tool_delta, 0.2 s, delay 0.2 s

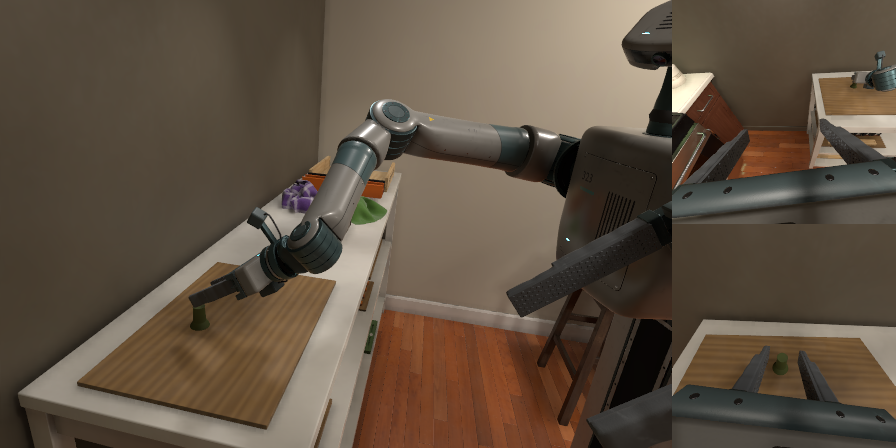R -218 407 701, -78 55 31, 37 0 93, 52. L 169 173 244, -79 62 5, 6 -2 100, 128. Base. Camera 1356, 2 34 94, 100 -6 0

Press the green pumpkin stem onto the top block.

R479499544501500499500 L500500501 B500500500
